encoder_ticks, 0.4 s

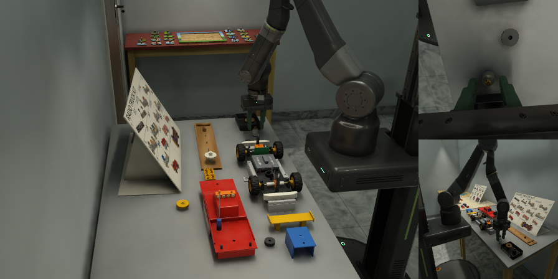R joints 40 45 110 0 25 50, 306 -294 43, -1 0 -100, 100 0 -1, 37. Torso joints 446. Base. Camera 673 1165 776, -11 -88 -47, -99 13 0
2506,2564,3296,2046,2337,2614,37,446,0,0,2048

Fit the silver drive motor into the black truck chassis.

2504,2587,3298,2039,2307,2622,13,446,0,0,2048
